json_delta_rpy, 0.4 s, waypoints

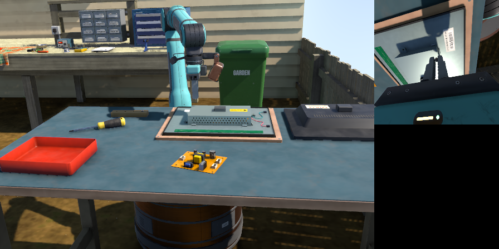R 386 100 945, 0 1 -100, -100 2 0, 8. Base. Camera 1706 240 1296, -93 -12 -33, -12 99 -4

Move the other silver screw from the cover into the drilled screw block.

{"arm": {"position": {"x": -18.5, "y": -166.2, "z": -12.3}, "rotation": {"roll": -0.7, "pitch": 0.0, "yaw": 0.0}, "grip": 0.00}, "base": {"forward": -0.2, "left": 0.0, "turn_left": 0.0}}
